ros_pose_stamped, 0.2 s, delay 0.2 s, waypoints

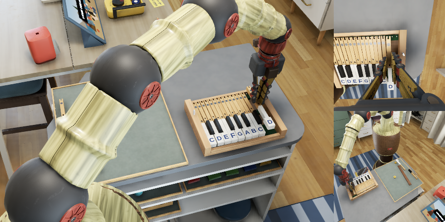R 631 -484 805, 0 1 -100, 29 -96 -1, 12. Base. Camera -278 -196 1754, 66 1 -75, 2 -100 1
pose: {position: {x: 0.6312, y: -0.4840, z: 0.8053}, orientation: {x: -0.989, y: -0.146, z: -0.003, w: 0.004}}
gripper: {position: 0.0115}
base: {forward: 0.0000, left: 0.0000, turn_left: 0.000}

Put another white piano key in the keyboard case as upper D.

pose: {position: {x: 0.6309, y: -0.4817, z: 0.8061}, orientation: {x: -0.989, y: -0.148, z: -0.001, w: 0.005}}
gripper: {position: 0.0000}
base: {forward: 0.0001, left: 0.0000, turn_left: 0.000}
